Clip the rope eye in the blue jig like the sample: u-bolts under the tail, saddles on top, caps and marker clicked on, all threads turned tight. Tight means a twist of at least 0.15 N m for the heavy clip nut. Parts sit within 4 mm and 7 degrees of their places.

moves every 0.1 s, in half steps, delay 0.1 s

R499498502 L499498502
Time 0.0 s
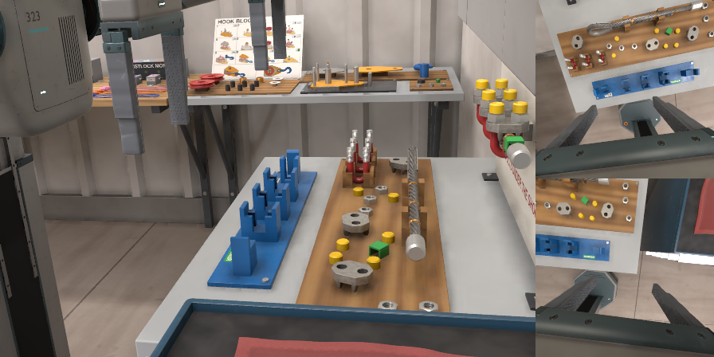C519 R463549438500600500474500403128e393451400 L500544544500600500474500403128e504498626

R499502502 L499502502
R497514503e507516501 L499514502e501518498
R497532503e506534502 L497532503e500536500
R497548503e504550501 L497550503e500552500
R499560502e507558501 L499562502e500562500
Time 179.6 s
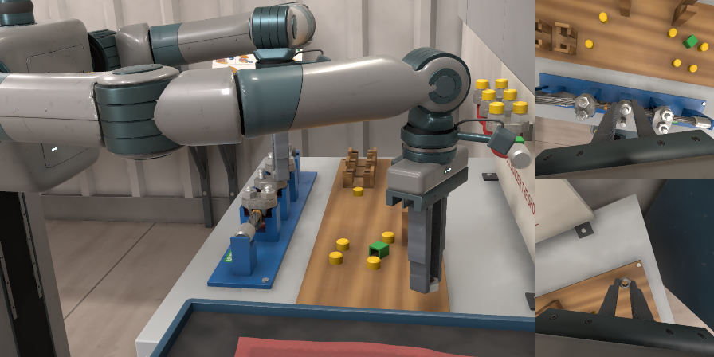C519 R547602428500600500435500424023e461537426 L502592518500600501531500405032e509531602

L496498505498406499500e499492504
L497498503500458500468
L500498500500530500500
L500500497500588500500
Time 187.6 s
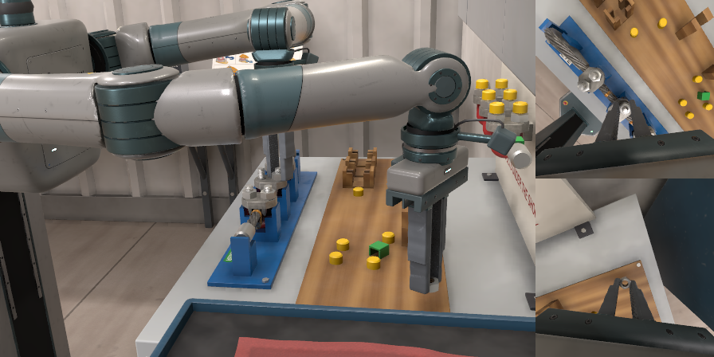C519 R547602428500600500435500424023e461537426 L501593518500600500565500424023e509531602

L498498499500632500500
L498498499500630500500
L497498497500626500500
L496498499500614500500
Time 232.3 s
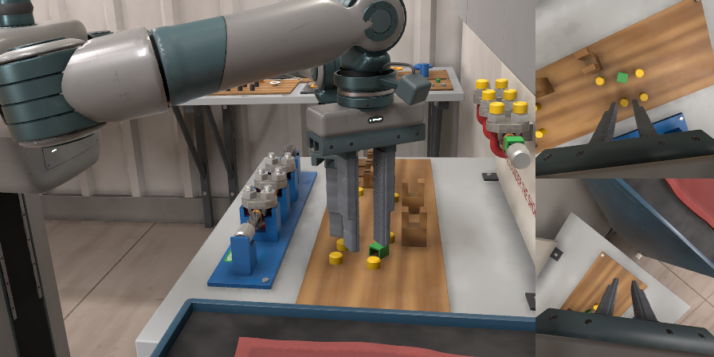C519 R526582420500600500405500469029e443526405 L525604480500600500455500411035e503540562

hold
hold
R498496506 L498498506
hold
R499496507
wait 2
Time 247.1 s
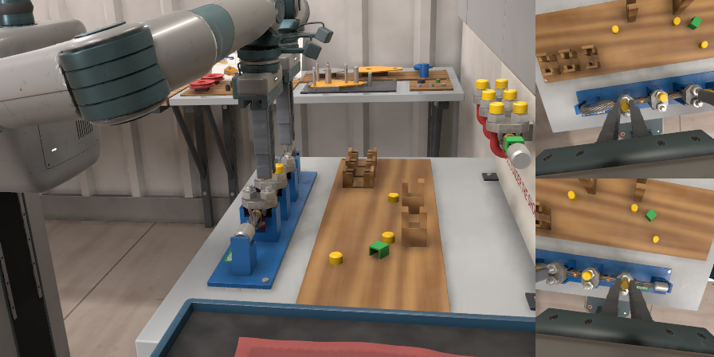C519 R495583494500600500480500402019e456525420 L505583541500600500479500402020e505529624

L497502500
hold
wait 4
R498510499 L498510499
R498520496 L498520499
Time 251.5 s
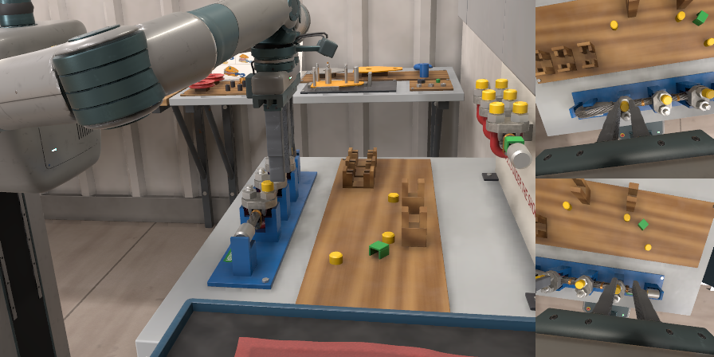C519 R505582485500600500480500402035e454526418 L505588541500600500479500402020e506533625

R590556406
R576576420
R557588440
R533582465
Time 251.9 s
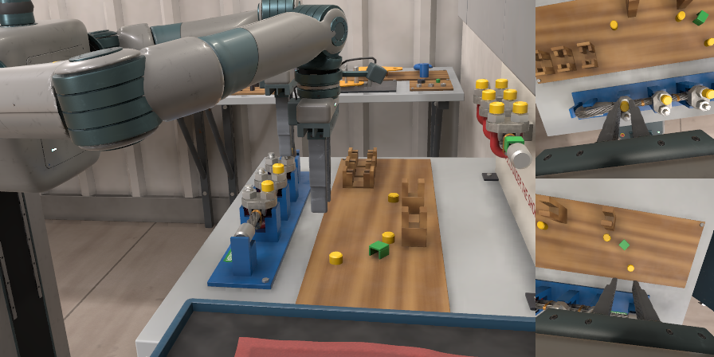C519 R519594470499600500480500402035e454533416 L505588541500600500479500402020e506533625

R515566481
R505542494
R500524497
R499512502
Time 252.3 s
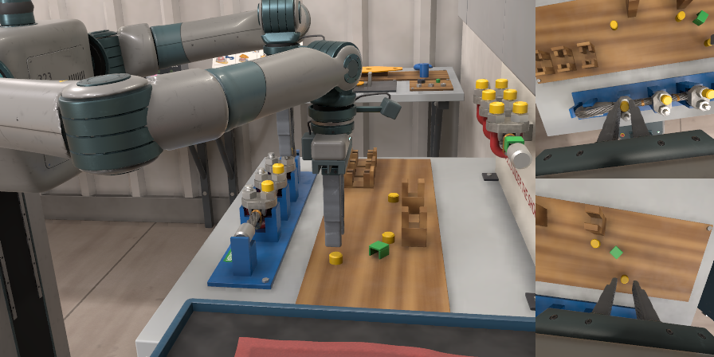C519 R521603468500600500480500402035e454538416 L505588541500600500479500402020e506533625

hold
hold
hold
R497514500 L497500500
R497532500 L497502500
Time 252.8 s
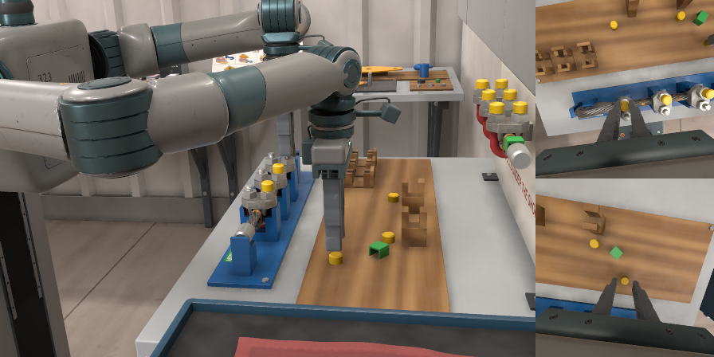C519 R521604468500600500480500402035e454539416 L505588541500600500479500402020e506533625

R497540500
R497532500 L497502500500500500512
R499518502
hold
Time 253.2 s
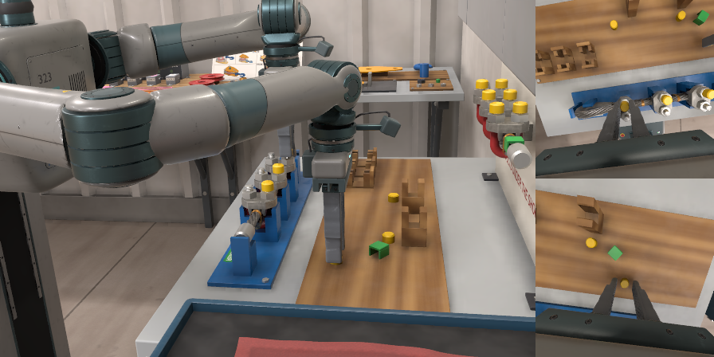C519 R521610468500600500480500402035e454542416 L505588541500600500479500402021e506533625

hold
R497498500500500500465
hold
L499496502
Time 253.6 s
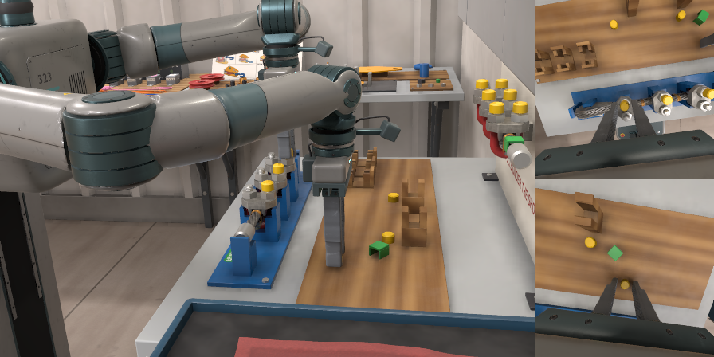C519 R521611468500600500480500402020e454543416 L505589541500600500479500402032e506533625

hold
L499494502
L497482500
L498470499
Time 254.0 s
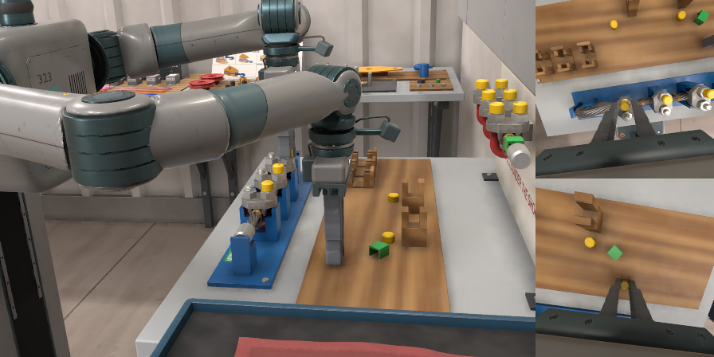C519 R521611468500600500480500402019e454543416 L505588541500600500479500402032e506532625

L498470499
R499496502
R499486502
R499468502 L497498500500500500468
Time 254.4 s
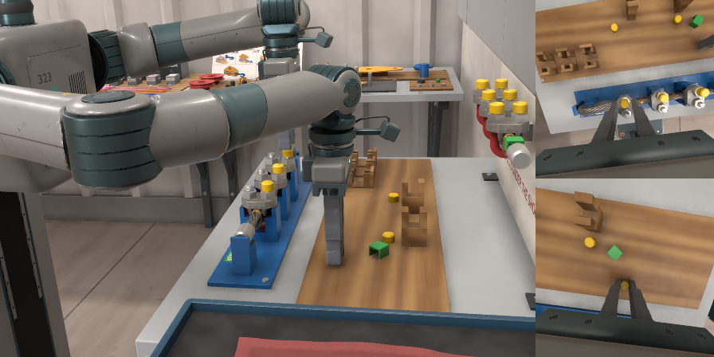C519 R521611468500600500480500402019e454542416 L505584541500600500479500402032e506530624

R495440503
R488414508
R472392521e501438506 L497500500
R455384536 L499504502
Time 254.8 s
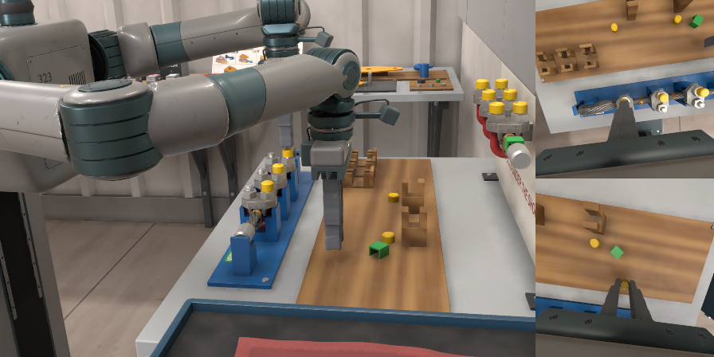C519 R520600469500600500480500402019e454536415 L505584541500600500479500402000e506531624

R433396554 L499512502
R413416568 L499518502
R397444581 L497524500
R389466585 L497526500
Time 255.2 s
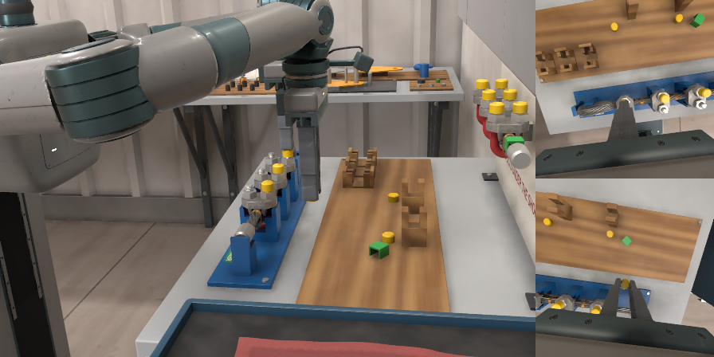C519 R509583478501600500480500402019e452526416 L505586541500600500479500402000e506532625

R393482583 L497528500
R405492575e510482519
R429504558e510490516
R451514540e508502509
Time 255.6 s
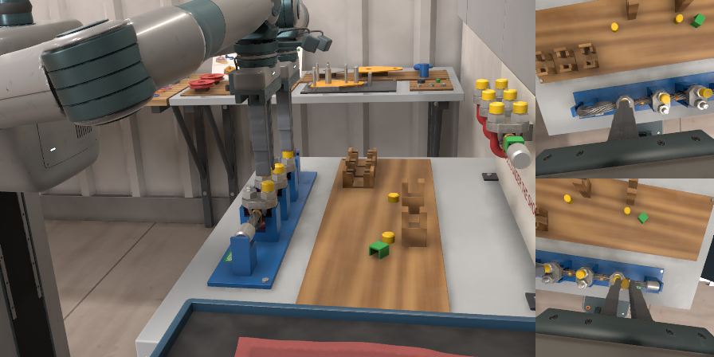C519 R491580492501600499480499402019e453523418 L505586541501600499480500402000e506532625

R474520523
R488516508
hold
R500504500
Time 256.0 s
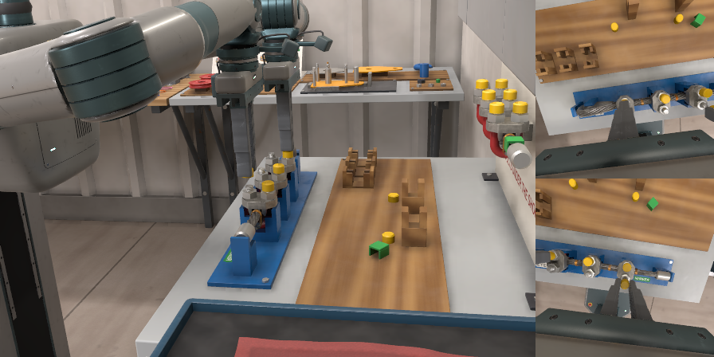C519 R487583496500600500480500402019e454524419 L505586541501600500479500402000e506532625

hold
hold
R500498500
hold
hold
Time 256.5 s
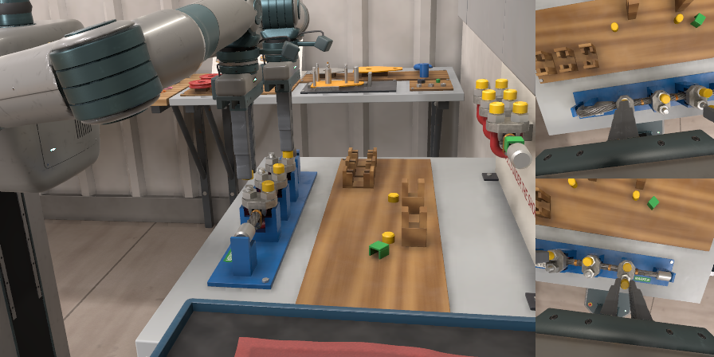C519 R487583496500600500480500402019e454524419 L505586541501600500480500402000e506532624

hold
R501500498
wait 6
L497510500
L497494500
L497490500
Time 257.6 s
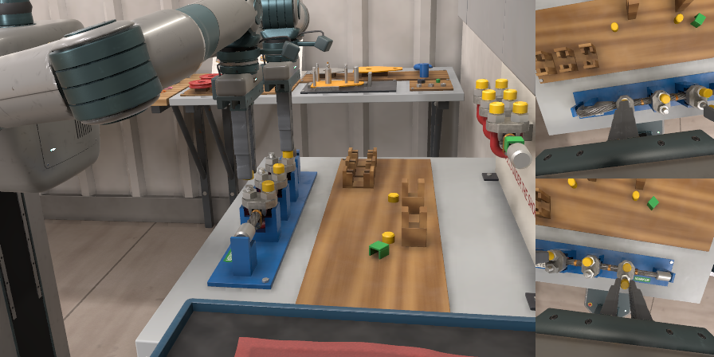C519 R487583496500600500480500402019e454524418 L505586541500600500479500402000e506532624

L497486500500500500532
hold
hold
hold
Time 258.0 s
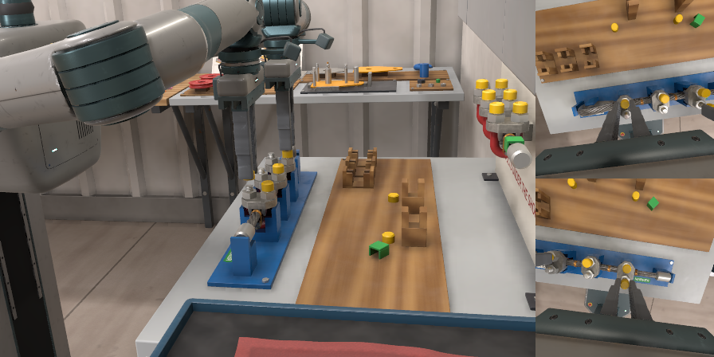C519 R487583496500600500480500402019e454524418 L505584541500600500479500402032e506531624

hold
L498504499
L497508500
L497518500e500506503
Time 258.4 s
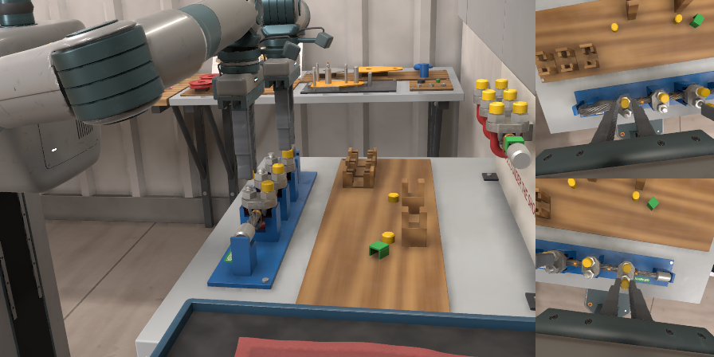C519 R487583496500600500480500402019e454524418 L505585541500600500479500402032e506531624

L497522500
L499520502
hold
hold
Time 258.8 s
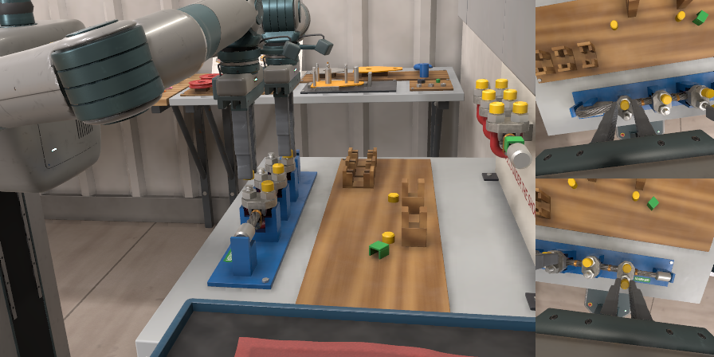C519 R487583496500600500480500402019e454524418 L505588541500600500479500402032e506532625

hold
L497498500500500500468
hold
hold
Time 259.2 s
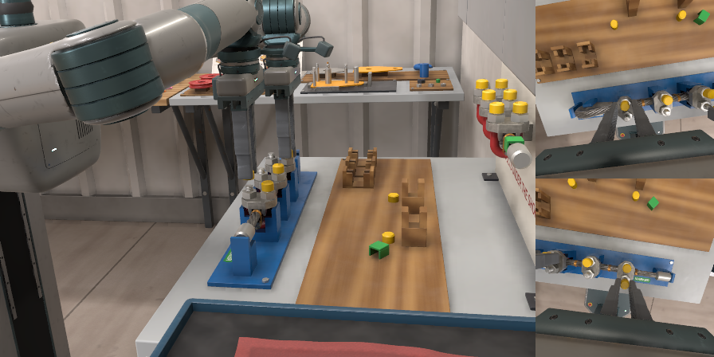C519 R487583496500600500480500402019e454524418 L505588541500600500479500402020e506532625

hold
hold
hold
hold
hold
L497496500
L498494499
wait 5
L497494500498500499512
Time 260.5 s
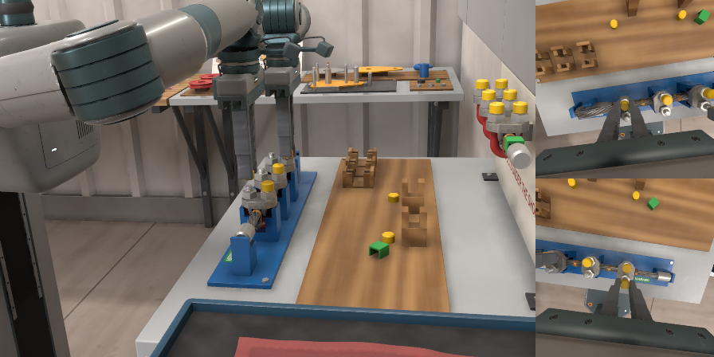C519 R487583496500600500480500402019e454524418 L505588541500600500479500402020e506532625

L497496500
hold
L499496502
L499486502
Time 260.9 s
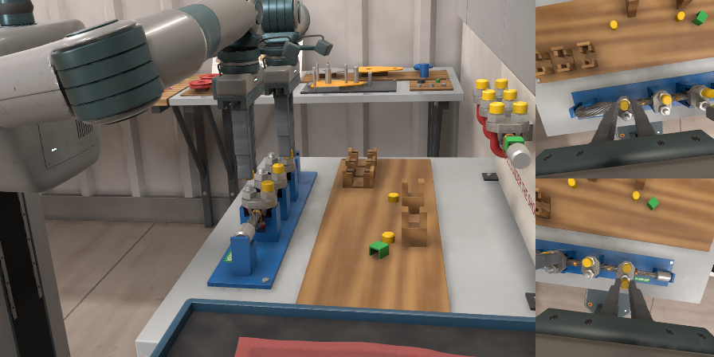C519 R487583496500600500480500402019e454524418 L505588541500600499479500402032e506532625

L503472500
L525470495
L554478487
L590496481
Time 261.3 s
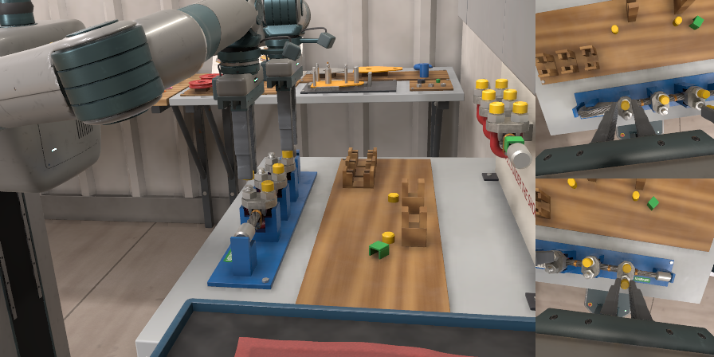C519 R487583496500600500480500402019e454524418 L509584540500600499479499402032e506530624

L616514476
L631526473
L636532472
L636536472
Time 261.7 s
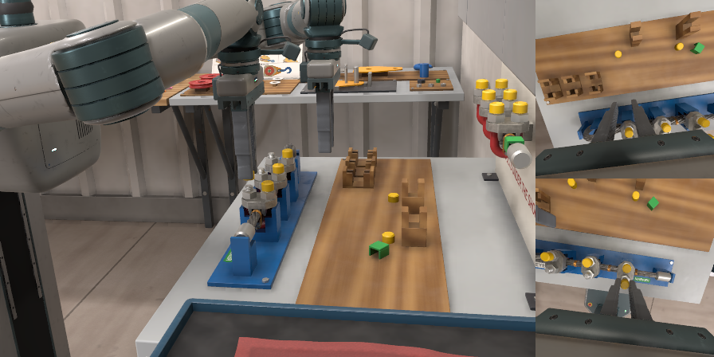C519 R487583496500600500480500402019e454524419 L530587535499600500479499402032e508533616

L631542475
L616554478
L595564482
L563562487
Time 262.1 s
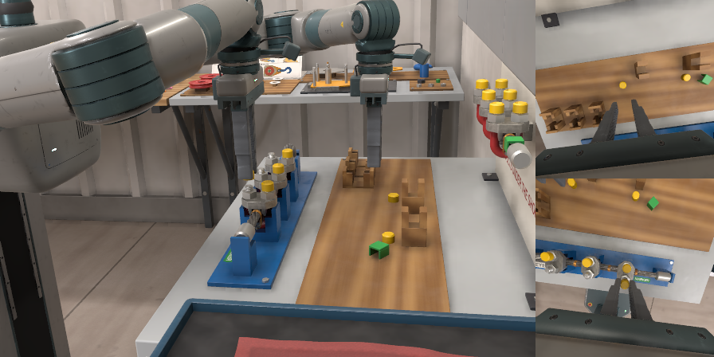C519 R487583496500600500480500402019e454524419 L551596531499600500479499402032e509537605

L533552494
L514536499
L504520501
L500510500
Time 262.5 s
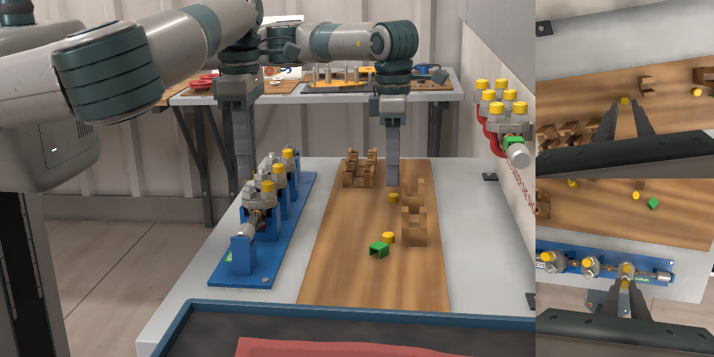C519 R487583496500600500480500402019e454524418 L555603530500600500479500402032e509541602

hold
L497500500
hold
hold
L497514500
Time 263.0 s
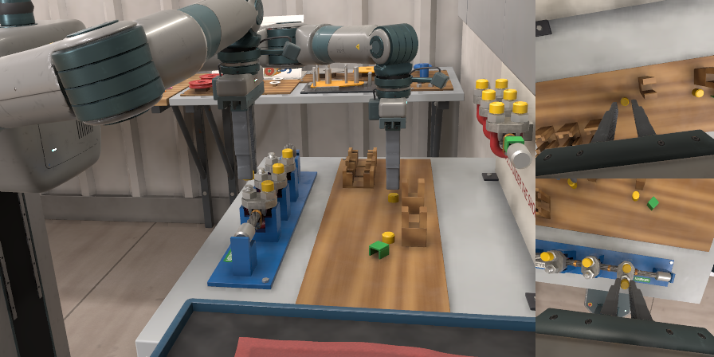C519 R487583496500600500480500402019e454524418 L556604530500600500479500402032e509542602

L498532499
L500540500
L500534500
hold
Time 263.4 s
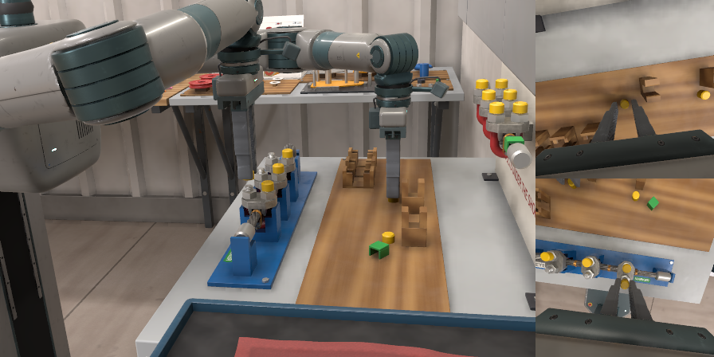C519 R487583496500600500480500402019e454524418 L556610530500600500479500402032e509545602

L497508500500500500468
hold
hold
hold
hold
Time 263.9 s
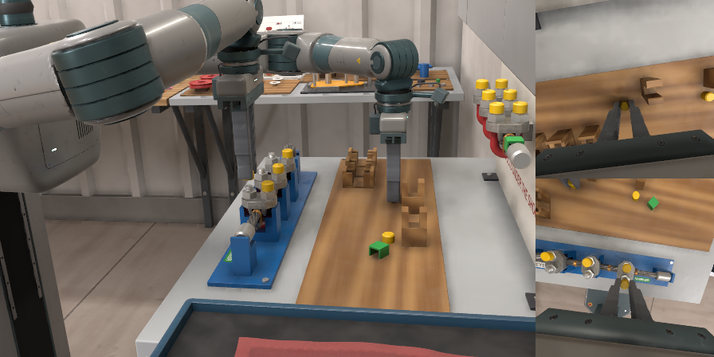C519 R487583496500600500480500402019e454524418 L556611530500600500479500402020e509545602

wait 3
L497496500
L497482500
L493462502
L475432505
L453408510
L416400517e495446547
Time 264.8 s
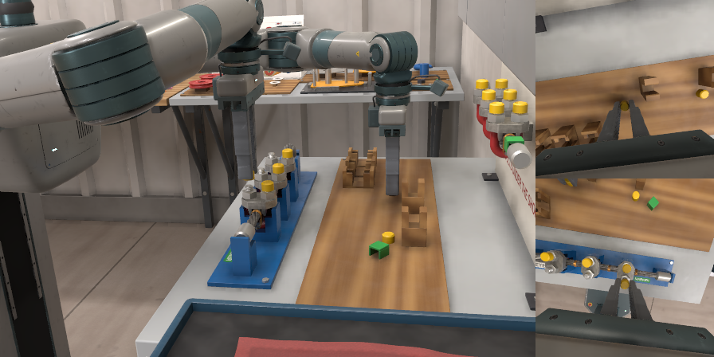C519 R487583496500600500480500402019e454524418 L554604530500600500480500402020e509541604

L389404523
L365420529
L354432530
L345444531
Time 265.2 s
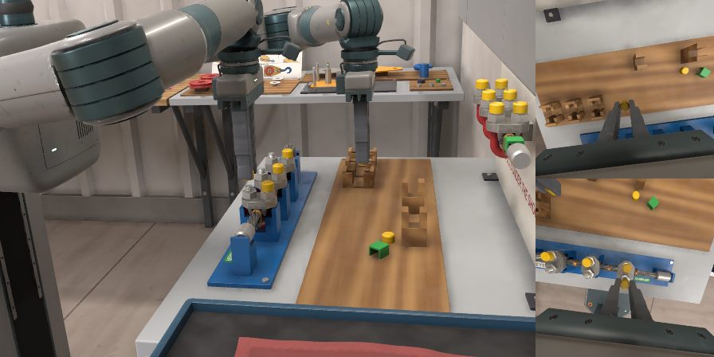C519 R487583496500600500480500402019e454524418 L535588534501600499479500402020e507532616

L344450533
L347458532
L357468530e490478528
L386492523e493488518
